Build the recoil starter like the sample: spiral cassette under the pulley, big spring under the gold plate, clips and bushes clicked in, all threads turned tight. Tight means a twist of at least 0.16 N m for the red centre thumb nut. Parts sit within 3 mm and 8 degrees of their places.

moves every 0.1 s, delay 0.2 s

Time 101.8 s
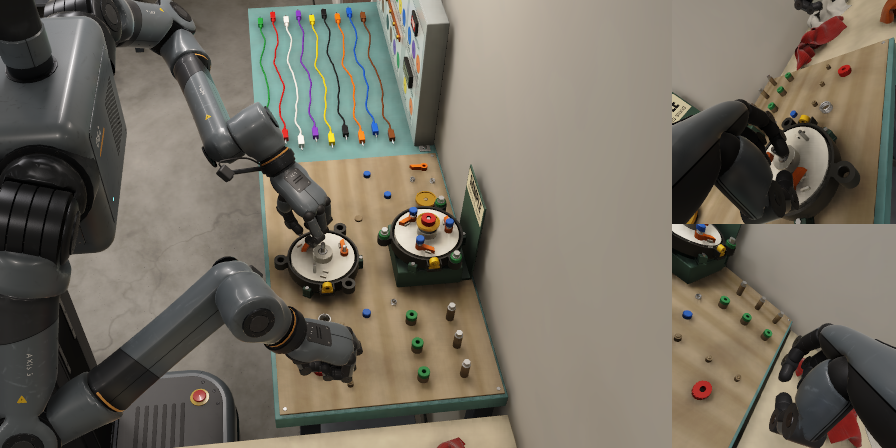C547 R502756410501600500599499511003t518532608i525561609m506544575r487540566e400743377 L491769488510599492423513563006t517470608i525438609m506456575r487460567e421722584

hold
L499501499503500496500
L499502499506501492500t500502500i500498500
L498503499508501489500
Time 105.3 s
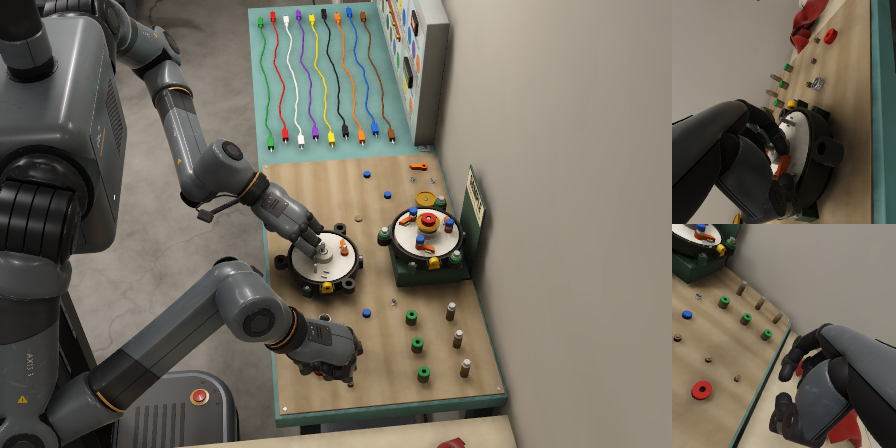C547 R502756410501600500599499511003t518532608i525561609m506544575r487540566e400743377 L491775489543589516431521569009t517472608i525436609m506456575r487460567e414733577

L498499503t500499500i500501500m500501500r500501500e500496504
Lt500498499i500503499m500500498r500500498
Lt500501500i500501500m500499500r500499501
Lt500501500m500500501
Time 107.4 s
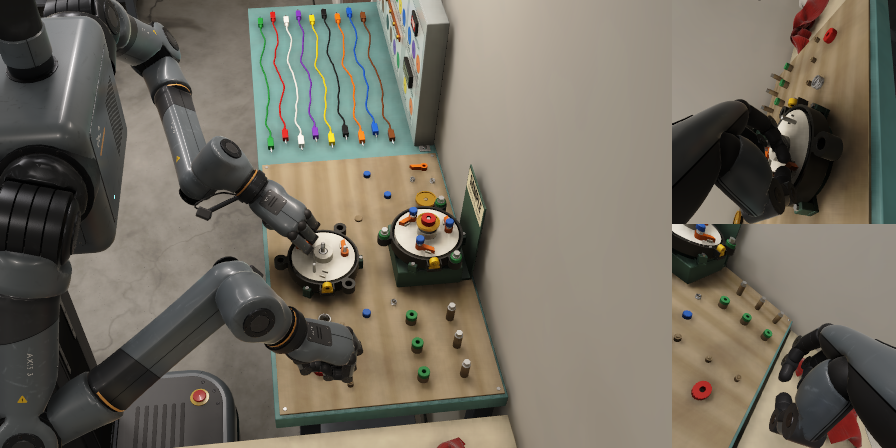C547 R502756410501600500599499511003t518532608i525561609m506544575r487540566e400743377 L490774490543589516431521569000t517465608i525446609m506456569r487460560e413732579

Lt500501500i500499500
Lt500502500i500498500
Lt500503500i500497500m500500501r500500501
Li500495500m500500502r500500502
Lm500500502r500500502
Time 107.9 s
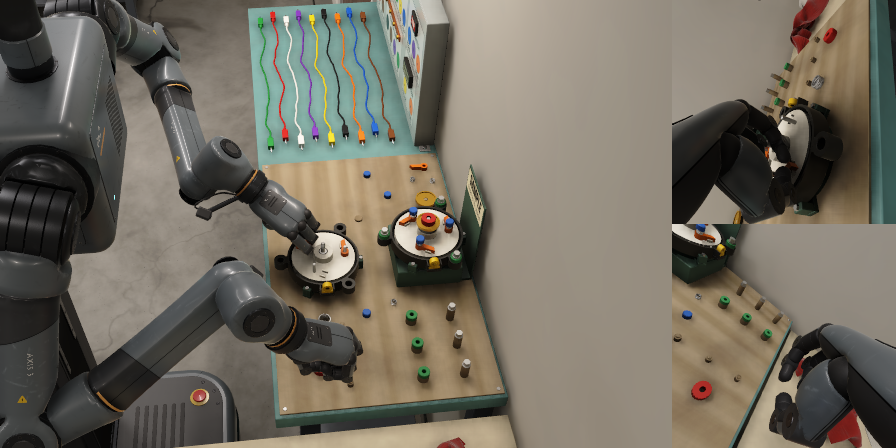C547 R502756410501600500599499511003t518532608i525561609m506544575r487540566e400743377 L490774490543589516431521569000t517465608i525446609m506456569r487460561e413732579

hold
L500497500t500501500
L500490500
L504484504499496500500t500502500i500497500m500500501r500500501
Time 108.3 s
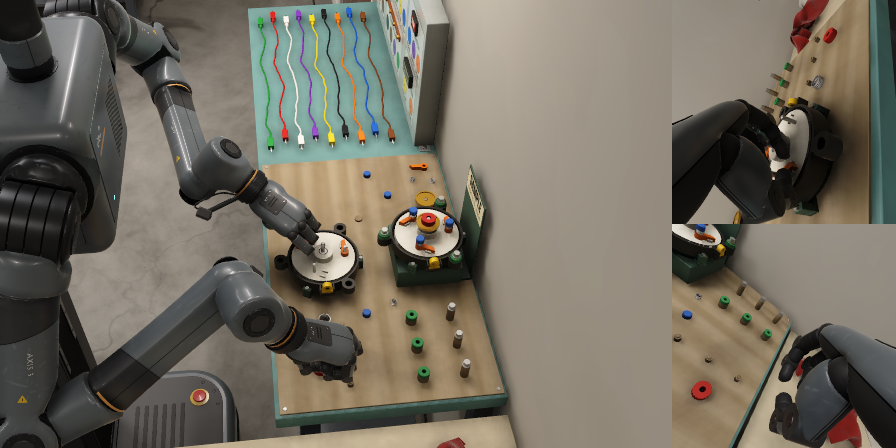C547 R502756410501600500599499511003t518532608i525561609m506544575r487540566e400743377 L490775490543589516431521569002t517467608i525441609m506456571r487460563e413732579

L511482512499489502500m500500502r500500502
L520483520498480504500m500500503r500500503
L529488529496471506500e512510487
L535494535495465506500e515513482
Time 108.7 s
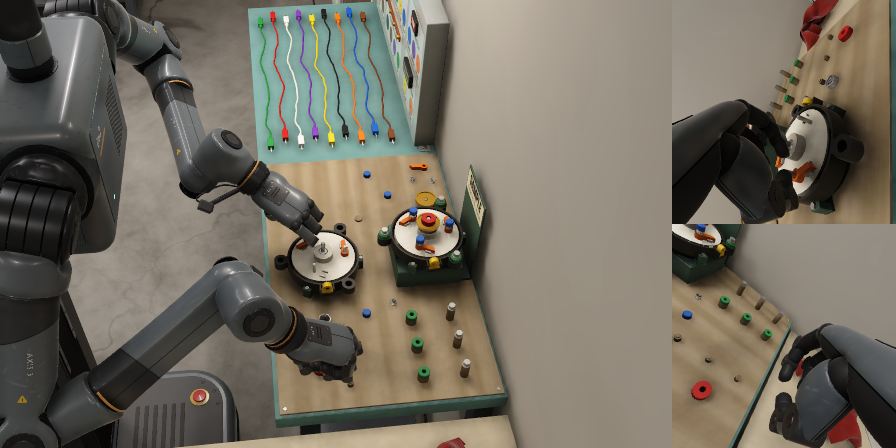C547 R502756410501600500599499511003t518532608i525561609m506544575r487540566e400743377 L492769492541590518425521563005t517469607i525439609m506456572r487460564e414731579

L537498538495463506500e516514478
L537500538494463505500e516513476
L536502539493463504500e518511475
L536504539493463503500e520509475
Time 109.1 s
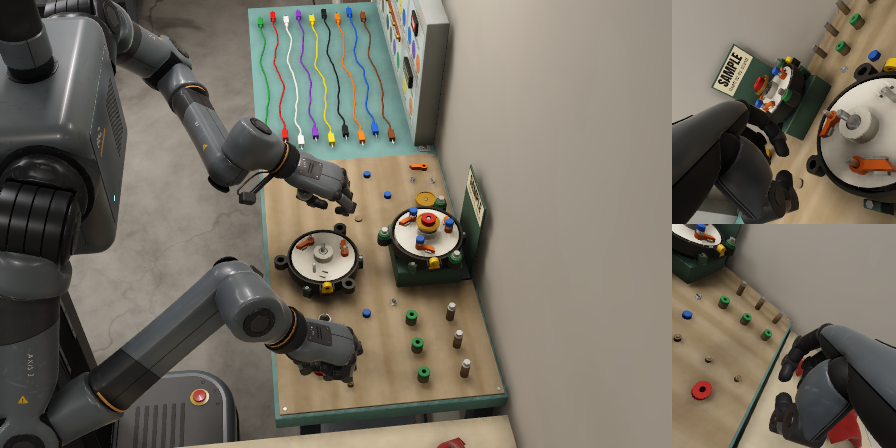C547 R502756410501600500599499511003t518532608i525561609m506544575r487540566e400743377 L505766507522594526403516520006t517469608i525438609m506456575r487460566e420736572

L536505540492463502500e522506475
L536506540492462501500e524503476
L535507540492463500500
L535507540493463498500
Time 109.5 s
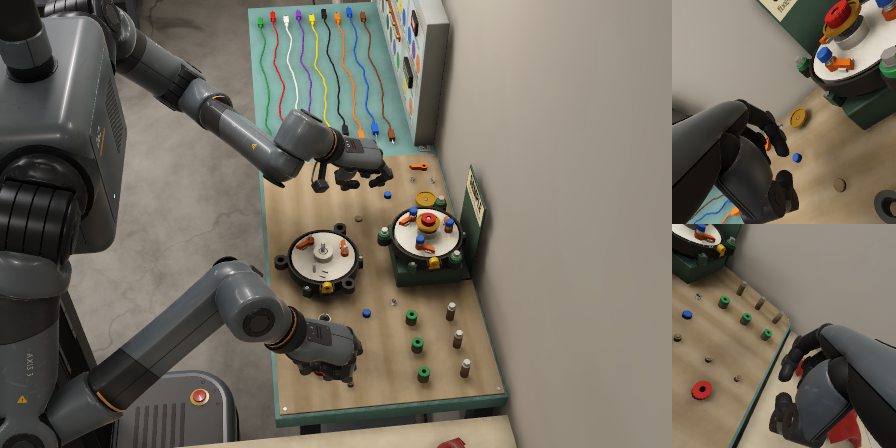C547 R502756410501600500599499511003t518532608i525561609m506544575r487540566e400743377 L518767521505597523405511472006t517469608i525438609m506456575r487460566e428740562

L535509540493463497500
L533510539493464496500
L531512537494467495500
L525512530496473496500
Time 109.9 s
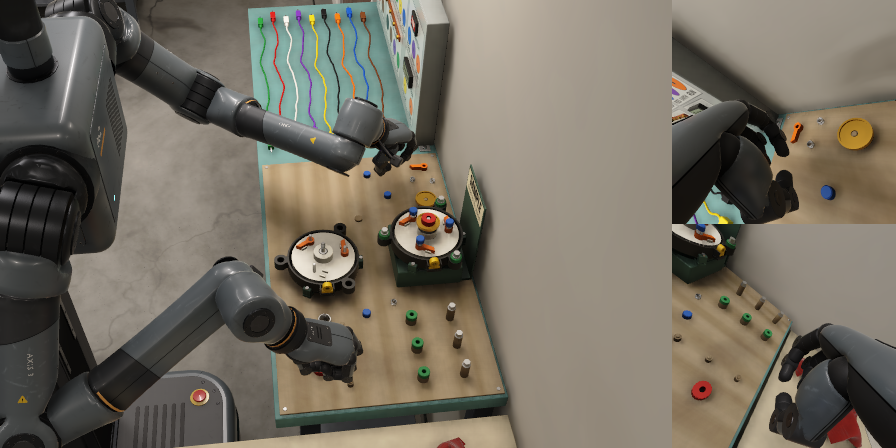C547 R502756410501600500599499511003t518532608i525561609m506544575r487540566e400743377 L533769538496599510434505425006t517469608i525438609m506456575r487460566e440739551

L516512519498482497500
L508510510500491498500
L503505504
L501501501500499499500
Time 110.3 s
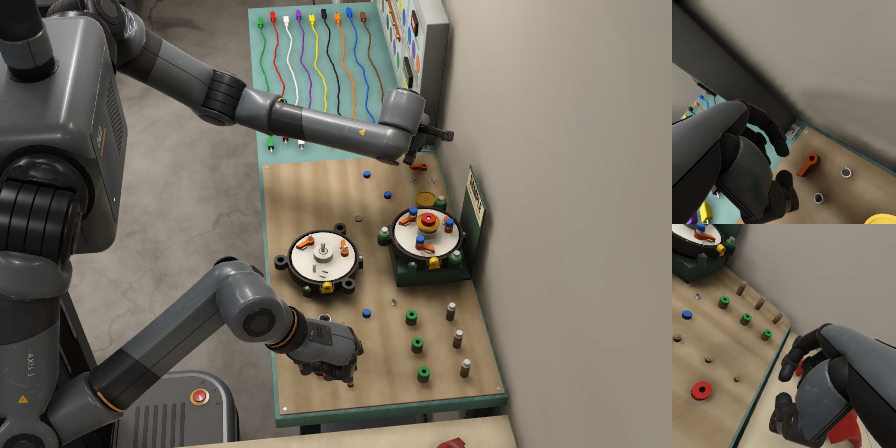C547 R502756410501600500599499511003t518532608i525561609m506544575r487540566e400743377 L545775552499600500476499403006t517469608i525438609m506456575r487460566e450734544

L500500500
hold
L500502500
L500505499501498500500
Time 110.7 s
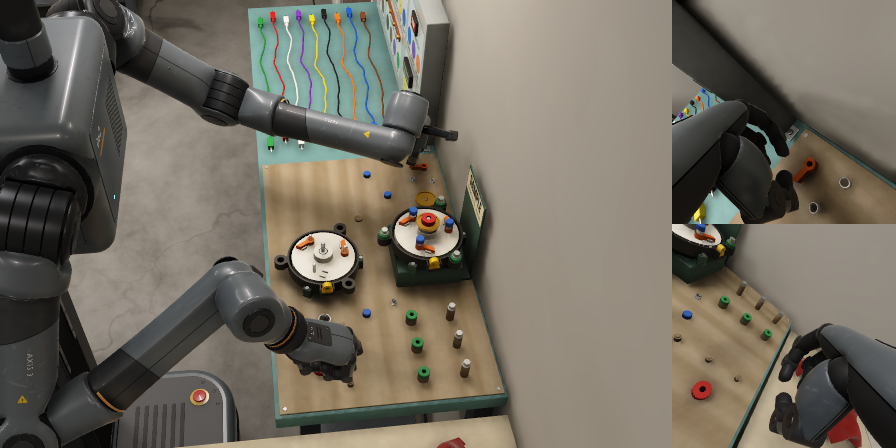C547 R502756410501600500599499511003t518532608i525561609m506544575r487540566e400743377 L546776553500600500479500402006t517469608i525438609m506456575r487460566e451733543

L500509499
L500513499
L500516500
L500514500
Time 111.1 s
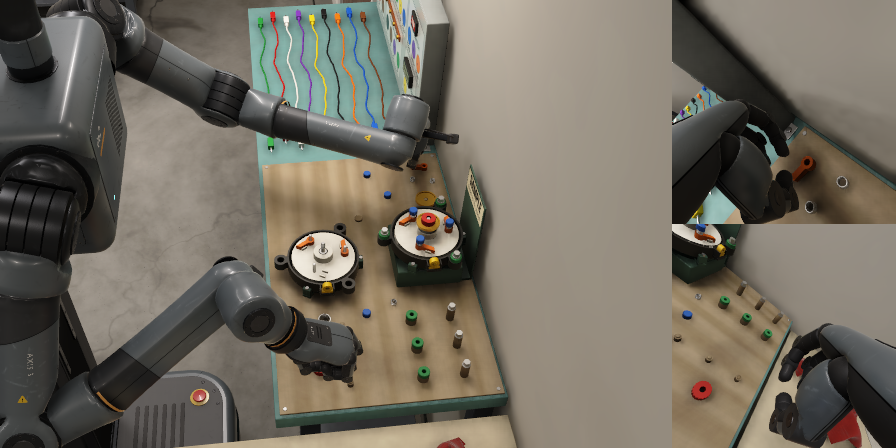C547 R502756410501600500599499511003t518532608i525561609m506544575r487540566e400743377 L546778553500600501481501402006t517469608i525438609m506456575r487460566e451733542

L500509500
hold
hold
hold
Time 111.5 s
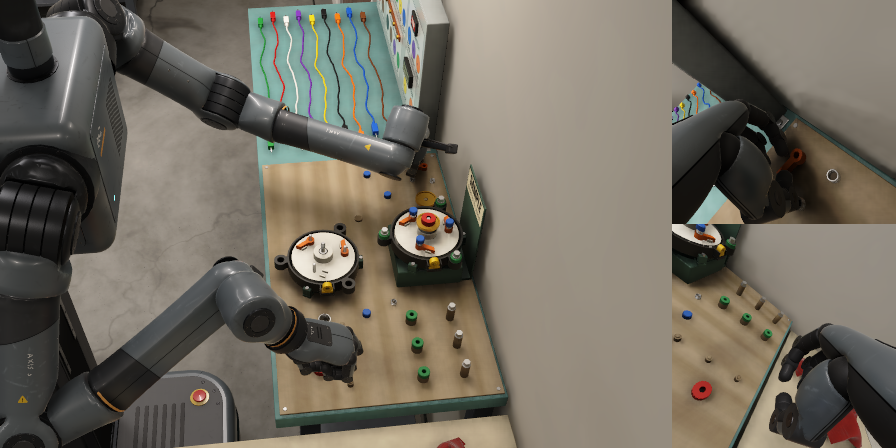C547 R502756410501600500599499511003t518532608i525561609m506544575r487540566e400743377 L546784553500600501481501402006t517469608i525438609m506456575r487460566e451733541

Lt500494500i499505500
hold
Li499505500
Lt500497500i499505500
Lt500498500i499505500
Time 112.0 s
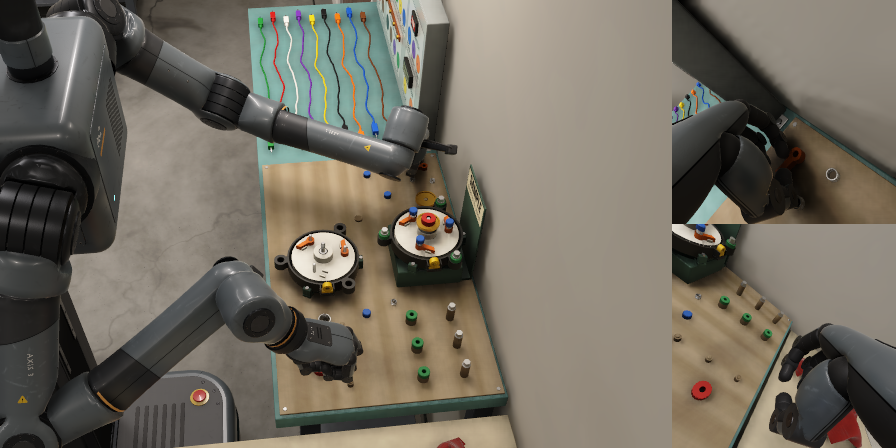C547 R502756410501600500599499511003t518532608i525561609m506544575r487540566e400743377 L546784553500600501481501402000t517466608i525441609m506456575r487460566e451734541

Lt501500499i500502499
Lt502494496i500506495m500500498r500500498
Lt502489493i499510492m500500497r500500497
Lt501491495i499508494
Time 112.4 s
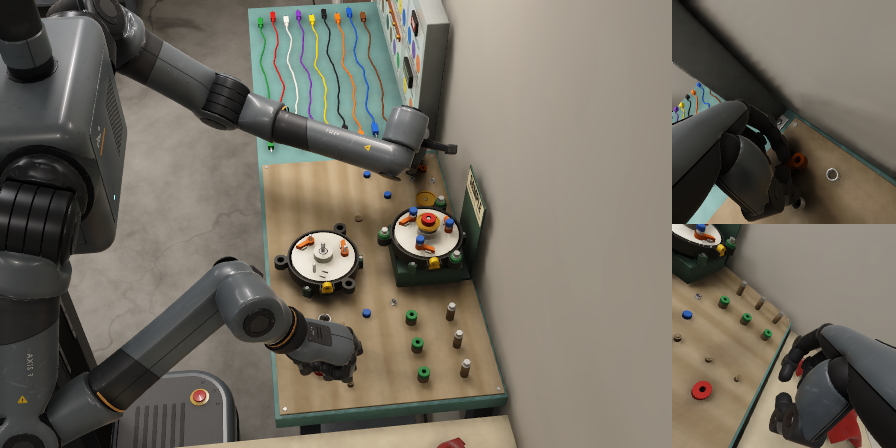C547 R502756410501600500599499511003t518532608i525561609m506544575r487540566e400743377 L546784553500600501481501402000t517464608i525445610m506456575r487460566e451733541

Lt502489495i499511494m500500497r500500497
Lt502488494m500500497r500500497
Lt502487494i499512493m500500497
Lt502486493i499513492m500500497r500500497
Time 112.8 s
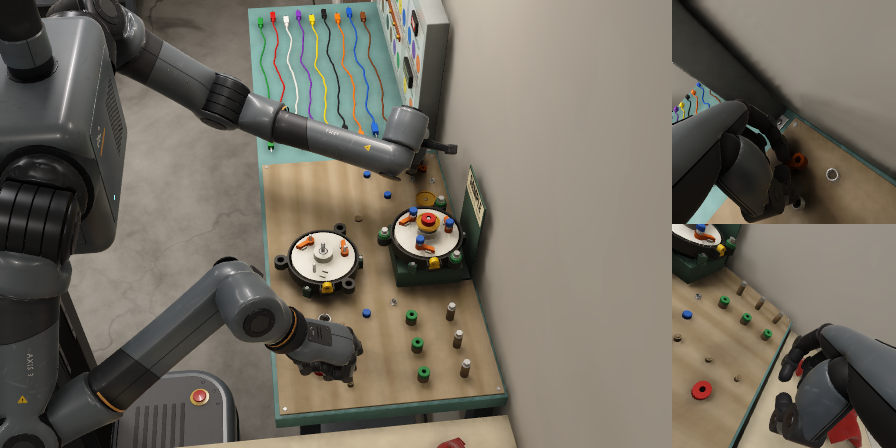C547 R502756410501600500599499511003t518532608i525561609m506544575r487540566e400743377 L546784553500600501481501402000t517464607i525445608m506456571r487460563e451733541

L500498500
L500492500t503485492i499514491m500500497r500499497e500498505
L498484496500504500500
L493477488500514500500m500500497
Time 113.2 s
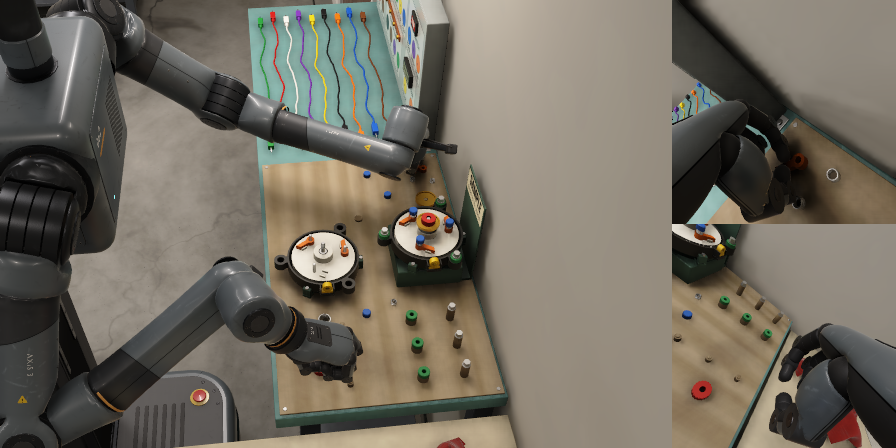C547 R502756410501600500599499511003t518532608i525561609m506544575r487540566e400743377 L546784553500600501480501402000t516463607i525445609m506456568r487460560e451733541

L486477479500525500500r500499499
L482479472500533500500
L480483467499537500500e470511525
L480486466499539500500e472507526
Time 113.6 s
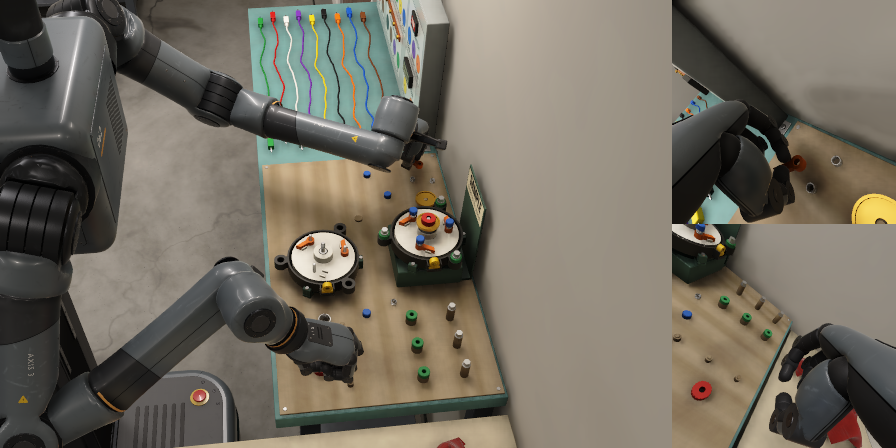C547 R502756410501600500599499511003t518532608i525561609m506544575r487540566e400743377 L543776548500600501461501408000t516463607i525445609m506456564r487459558e446736547

L480489466500539500500e475503524
L480490466500539500500
L480491465499539500500
L481492466499539500500
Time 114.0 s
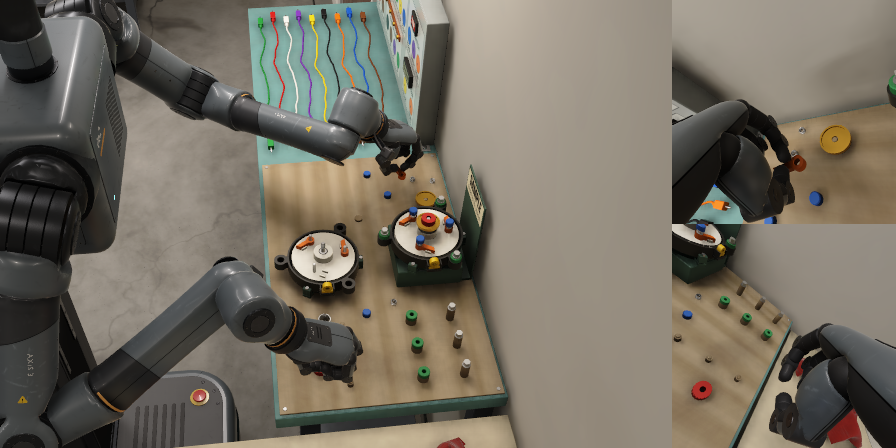C547 R502756410501600500599499511003t518532608i525561609m506544575r487540566e400743377 L535769534501600501418501443000t516463607i525445609m506456564r487458557e434740557

L481493466499539500500
L481494466499539501500
L481494466499540501500
L481494466499540500500
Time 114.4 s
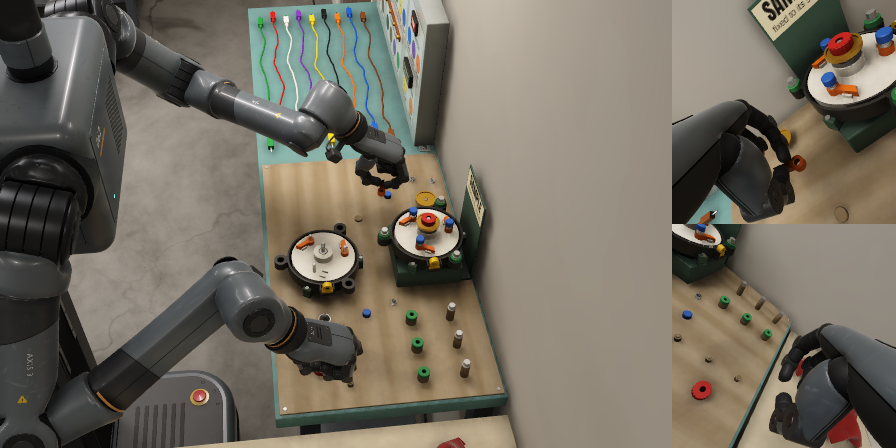C547 R502756410501600500599499511003t518532608i525561609m506544575r487540566e400743377 L526766519501600501400501498000t516463607i525445609m506456564r487458557e427738565

L480495465500539500500
L481496465500539500500
L481496466499539501500
L481497466499539501500
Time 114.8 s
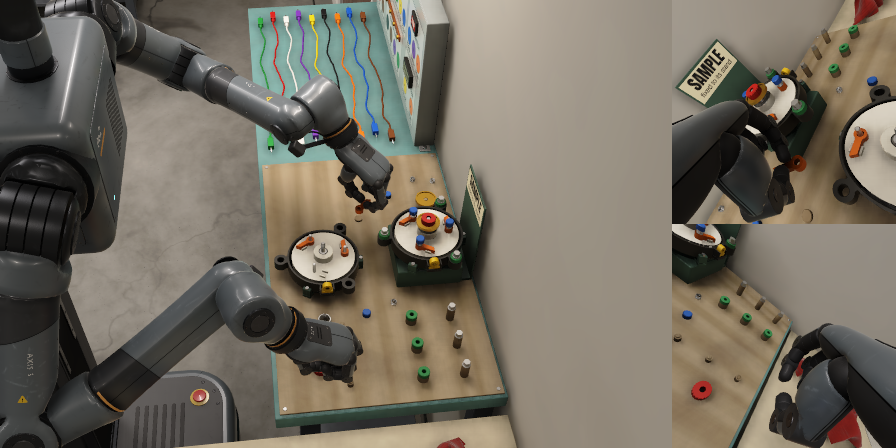C547 R502756410501600500599499511003t518532608i525561609m506544575r487540566e400743377 L517764504501600501416500554000t516463607i525445609m506456564r487458557e428733571

L481499466500539501500
L481500466500539501500
L482503466500539501500
L482505467499537501500
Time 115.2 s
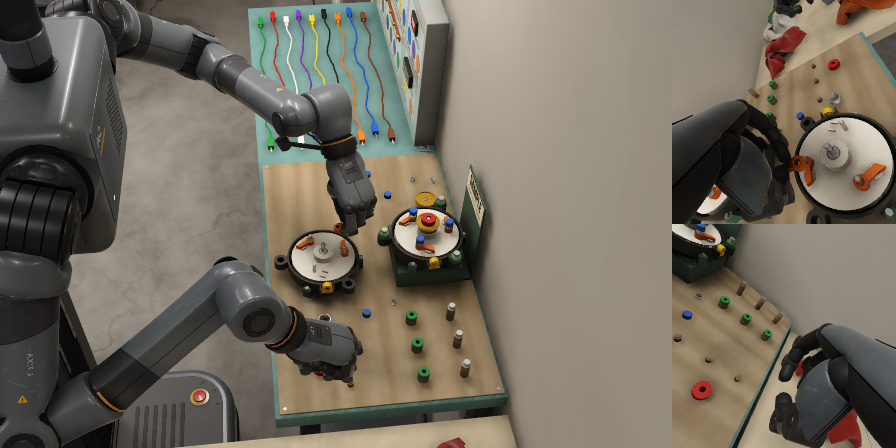C547 R502756410501600500599499511003t518532608i525561609m506544575r487540566e400743377 L509763489501600501459499591000t516463607i525445609m506456564r487458557e437727572

L485509472499531501500
L490513481500521500500
L495512491500511500500
L497506497
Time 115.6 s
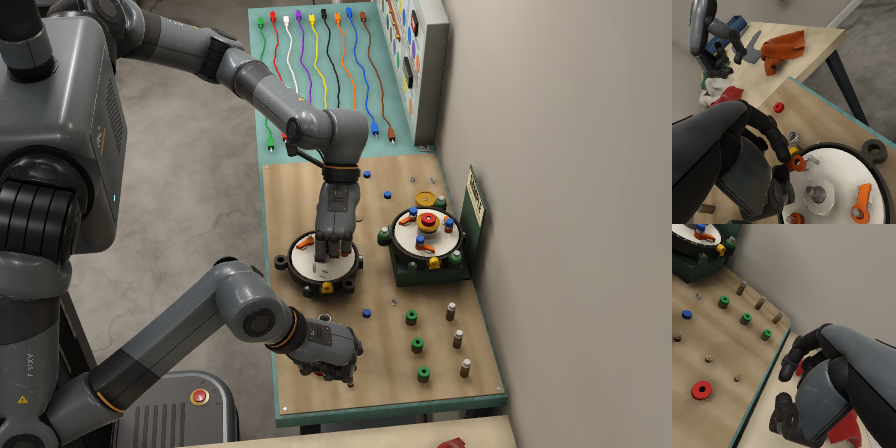C547 R502756410501600500599499511003t518532608i525561609m506544575r487540566e400743377 L501765475500600500511500599000t516463607i525445609m506456564r487458557e448725564

L499501500500501500500
hold
Li499515489m500499499r500499499
L500500500500500501500
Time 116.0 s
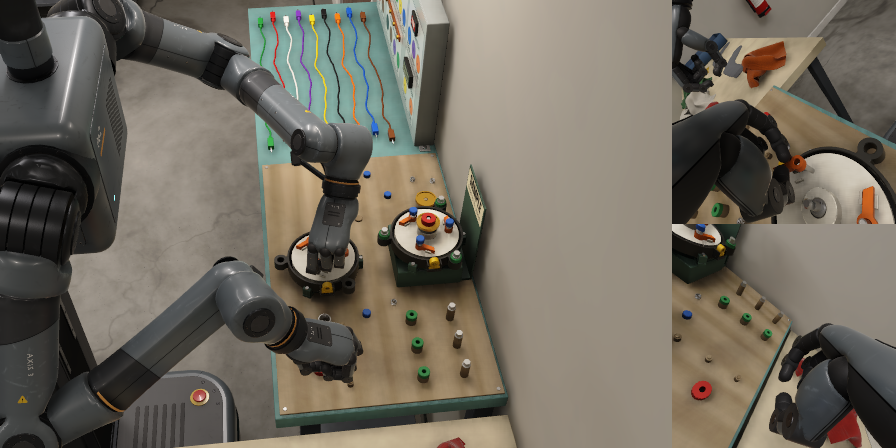C547 R502756410501600500599499511003t518532608i525561609m506544575r487540566e400743377 L500768473500600500521500598000t516463607i525445609m506456564r487458557e449725561

L500500500501499504500
L500500500501499507500
L500501500501499507500
L501501501502500506500
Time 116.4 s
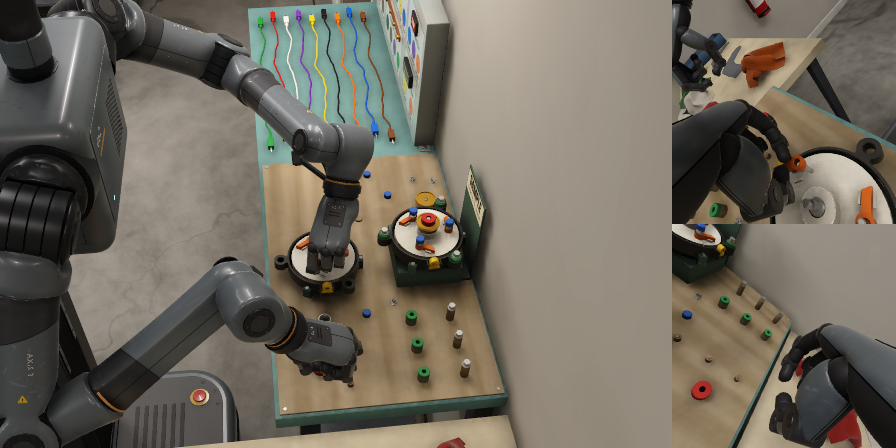C547 R502756410501600500599499511003t518532608i525561609m506544575r487540566e400743377 L499769473498600501521499598000t516463607i525445609m506455563r486457556e450725561

L500500500501500503500
hold
hold
hold
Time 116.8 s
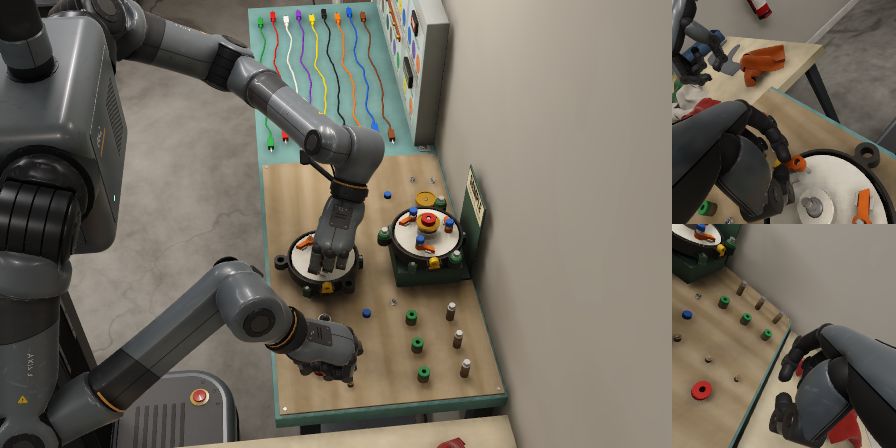C547 R502756410501600500599499511003t518532608i525561609m506544575r487540566e400743377 L499769473489599503520499598000t516463607i525445609m506455563r486457556e452724559

L500500500502500501500
L500501500503500501500
L500503500502500501500
L500506500
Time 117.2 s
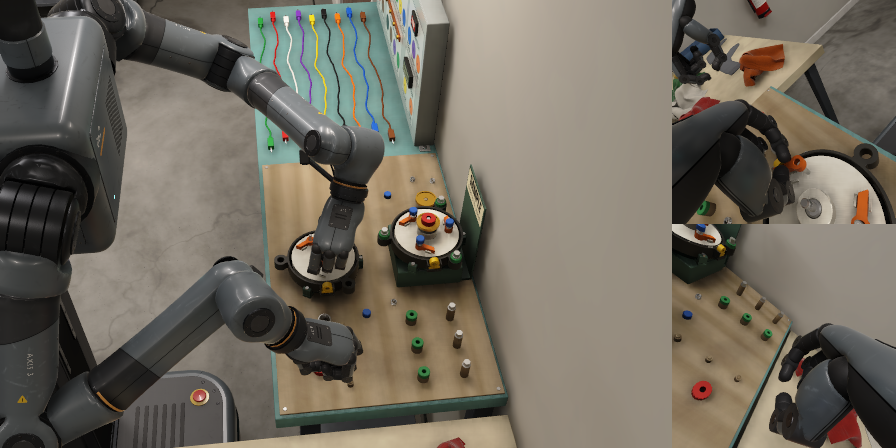C547 R502756410501600500599499511003t518532608i525561609m506544575r487540566e400743377 L499769473489599504520498598000t516463607i525445609m506455563r486457556e452724558

hold
hold
hold
L500504500502500499500
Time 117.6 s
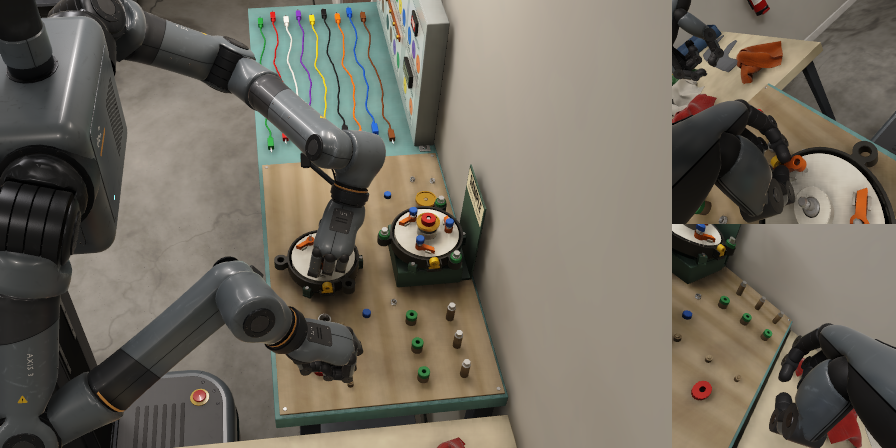C547 R502756410501600500599499511003t518532608i525561609m506544575r487540566e400743377 L499770473488599505520497598000t516463607i525445609m506455563r486457556e453724558

L500509500504501499500
L500511500504501499500
L500509500504500499500
L499506500t505486493
hold
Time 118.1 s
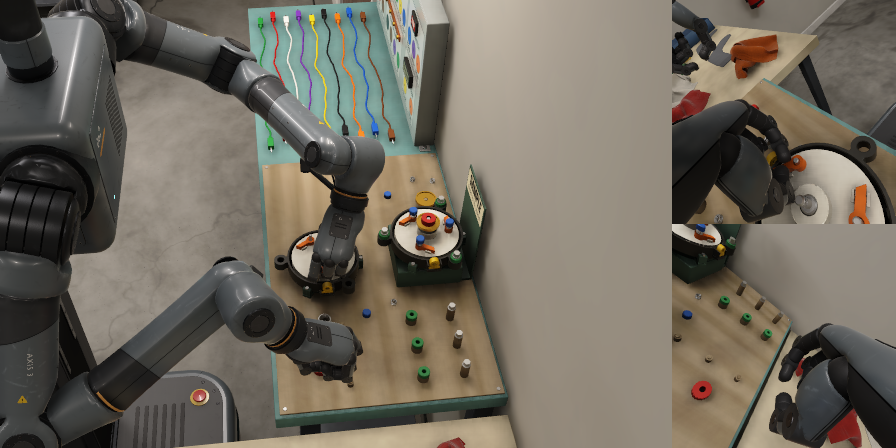C547 R502756410501600500599499511003t518532608i525561609m506544575r487540566e400743377 L499773473489599510521493597000t516463607i525445609m506455563r486457556e453724556

hold
hold
hold
Lt503491496i499508495
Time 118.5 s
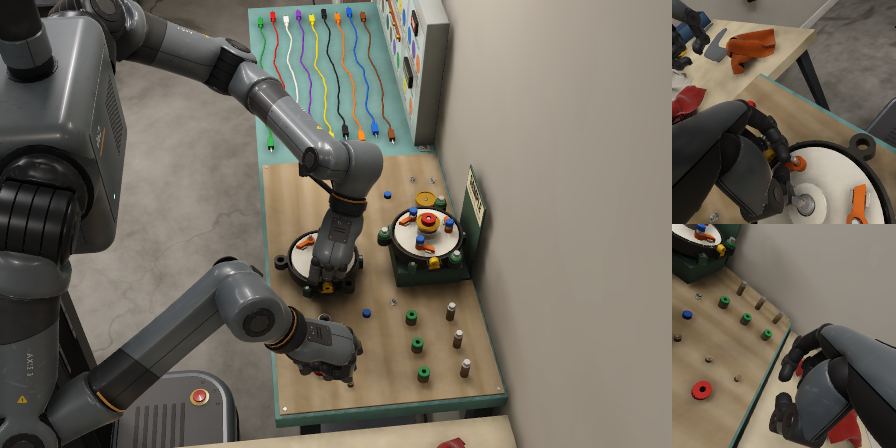C547 R502756410501600500599499511003t518532608i525561609m506544575r487540566e400743377 L499775473490599512521491597000t516464608i525446609m506455563r486457556e453725556

Lt500499500i500501500
Lt500501500i500499500
Lt500502500i500498500
Lt500503500i500497500
Lt500504500i500497500
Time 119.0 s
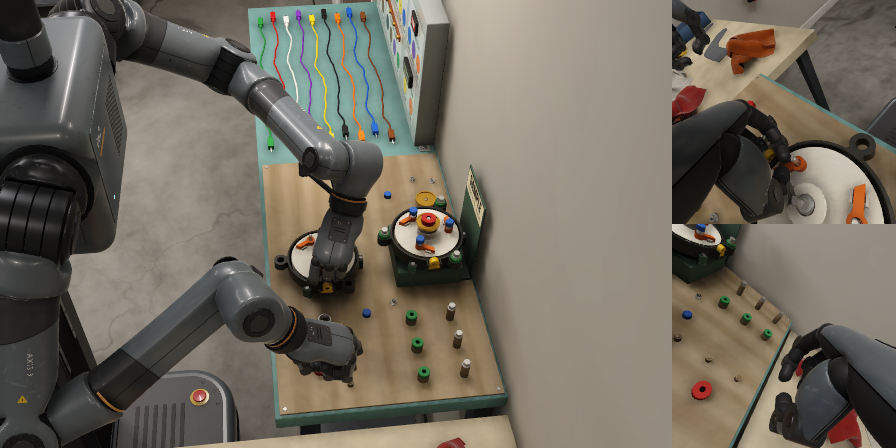C547 R502756410501600500599499511003t518532608i525561609m506544575r487540566e400743377 L499775473490599512521491597000t516464608i525446609m506455563r486457556e453725556

Lt500505500i500497500
hold
Lt500503500
hold
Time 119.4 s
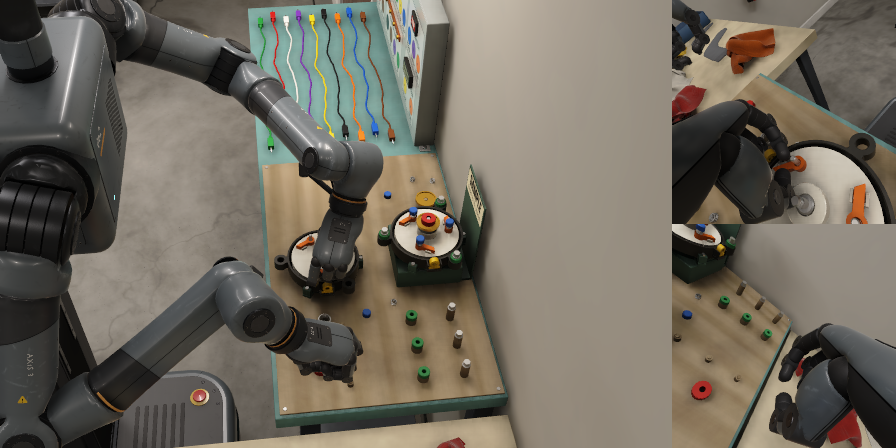C547 R502756410501600500599499511003t518532608i525561609m506544575r487540566e400743377 L499775473490599512521490597002t516467608i525442609m506455563r486457556e453725556

R502501504t499497500i500503500 L500497500
R506503512500501500500 L500491500
R512505522500502500500t500497500 L500482505500498500500t500499501i500499500m500501503r500501502
R519508532500503500500 L499474514499491500500t501498500m500500506r500501505
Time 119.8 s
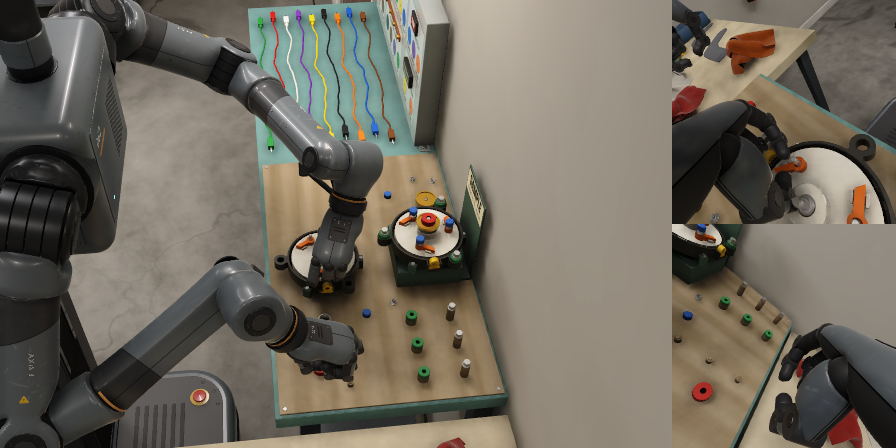C547 R502756411501600500599499511004t518532608i525561609m506544575r487540566e400743377 L499774473490599512521490597005t516470607i525441609m506455563r486457556e453725556

R523511539500504500500 L497472526499483499500t501497500m500500506r500501505
R525512544500504500500 L495476538499476499500m500500506r500501505
R525512546500504500500 L493480546498471498500m500500505r500501505
R525513546500504500500 L492485550498468498500m500501505r500501505
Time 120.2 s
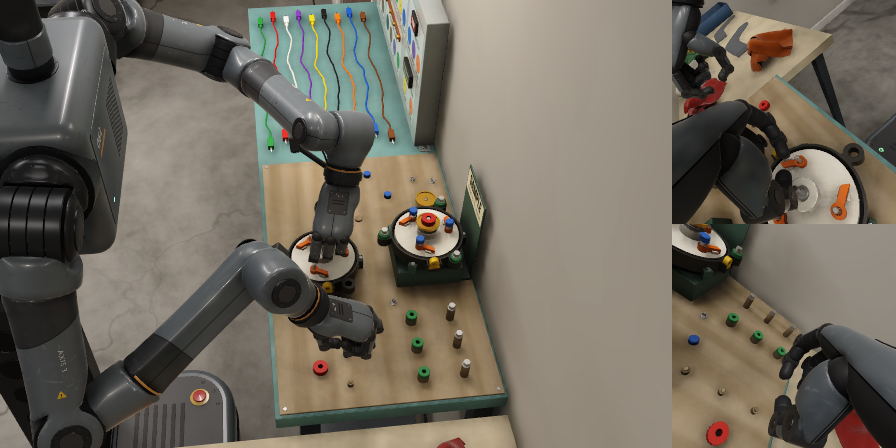C547 R511760426501600500600499505008t517529608i525564609m506544575r487540566e411747383 L498763481489599509503491600004t517468608i525440609m506455569r487458561e450723564

R525514544500504499500 L492488550499468498500
R526515543500505499500 L492490550500467498500
R525517542500505500500 L492492550500467498500
R523518540501504500500 L492494550500467498500
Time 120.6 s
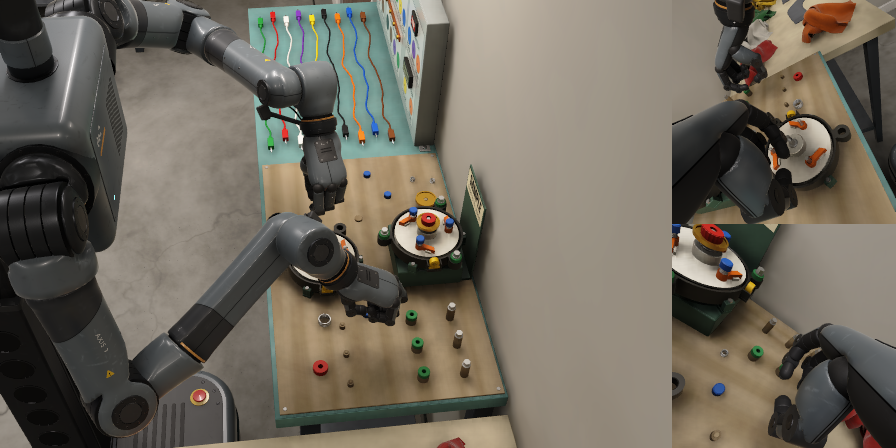C547 R522766445501600500600499499008t517529608i525564609m506544575r487540566e426750395 L495757502490599502458494590002t517467608i525440609m506456575r487460566e430720582

R519518533501503499500 L492496550501467497500
R512517520 L491497550501467497500e448487510
R505513509 L491497551502466498500e450491505
R501506502 L491498550502466498500e455495499
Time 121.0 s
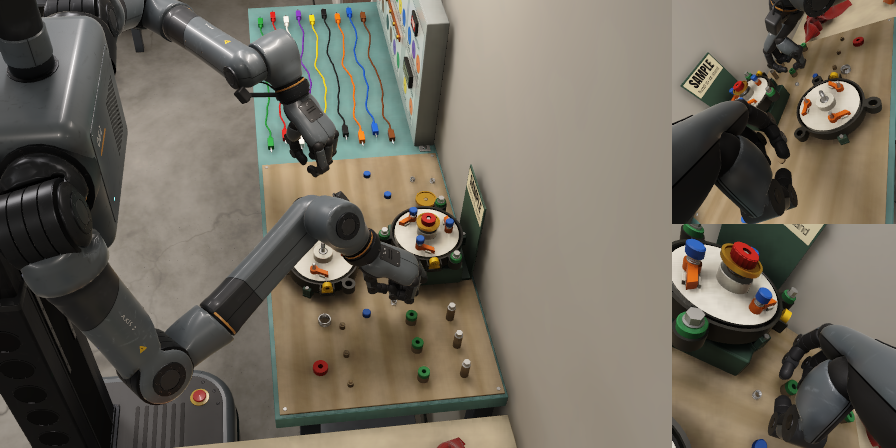C547 R531774461501600500600499493008t517529608i525564609m506544575r487540566e437750407 L491755523494600498420497559002t517467608i525440609m506456575r487460566e407713593

R500502500 L492500549502467498500e460501494
L493503547503469499500
L494505541503473499500
L496507530502481499500
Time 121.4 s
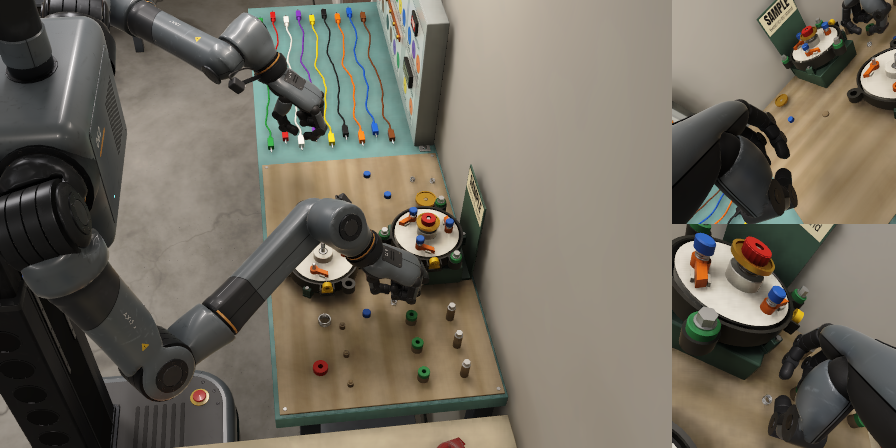C547 R532776462501600500600499493008t517529608i525564609m506544575r487540566e438750409 L488754544499600498401499515002t517467608i525440609m506456575r487460566e387710593

L498507518501488500500
L499504507
hold
L500501500
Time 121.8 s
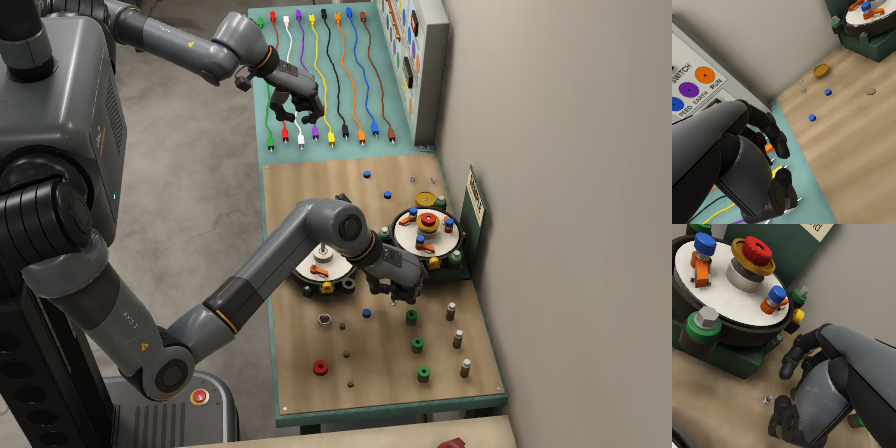C547 R532776462501600500600499493008t517529608i525564609m506544575r487540566e437750409 L486756555500600500401500490002t517467608i525440609m506456575r487460566e379713589

hold
R500505499
R501515498
R501520498
R500517499
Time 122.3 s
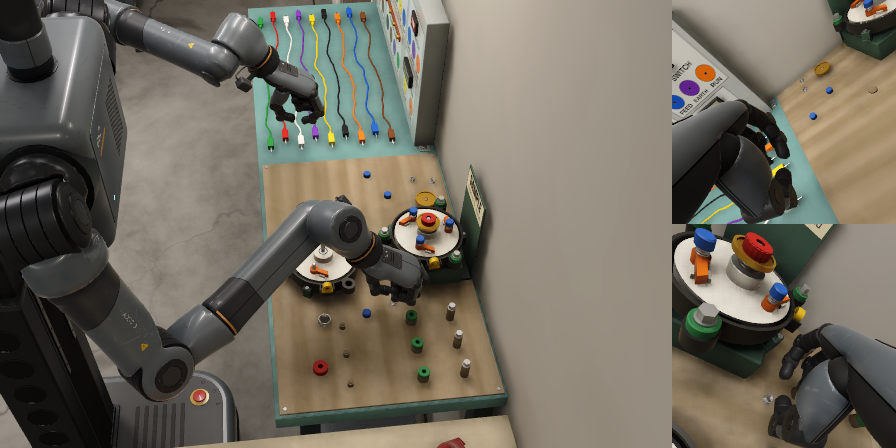C547 R532778462501600500600499493008t517529608i525564609m506544575r487540566e437750409 L486756555500600500401500490002t517467608i525440609m506456575r487460566e379714589

R500510500
hold
hold
R500500500t500503500i500498500
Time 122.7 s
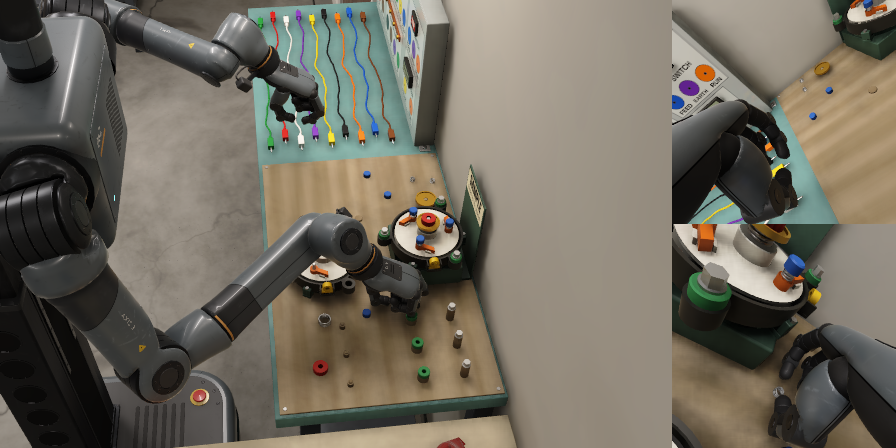C547 R532784461501600500600499493008t517529608i525564609m506544575r487540566e436750408 L486756555500600500401500490002t517467608i525440609m506456575r487460566e379714589

Rt500506500i500495500
hold
Ri500495500
Ri500495500
Rt500502500i500495500
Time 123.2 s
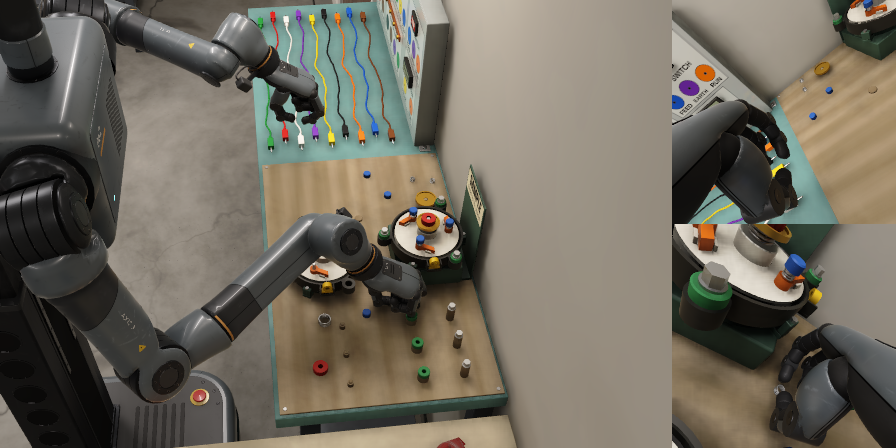C547 R532784462501600500600499493001t518534608i525559609m506544575r487540566e436750408 L486756555500600500401500490002t517467608i525440609m506456575r487460566e379714589

Rt500499500i500499500
Rt500501498i500498498
Rt501503497i500497497m500500497r500500497
Ri500497498
